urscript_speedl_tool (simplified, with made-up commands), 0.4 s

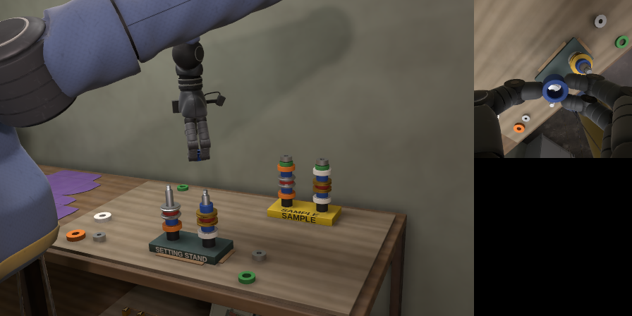R -121 360 1222, 1 100 0, 23 0 -97, 23, tips 0 -23 158, 15 23 160, -15 22 159. Base. Camera 612, -1 29 96, 100 5 0

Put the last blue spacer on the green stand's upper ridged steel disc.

speedl(in_tool([-0.169, -0.002, 0.095, 0.00, 0.00, -0.01]), a=5)
rq_move(242)
set_thumb([0.000, 0.000, 0.000])
set_index([0.000, 0.000, 0.000])
set_middle([0.000, 0.000, 0.000])
set_base([0.000, 0.000, 0.000])
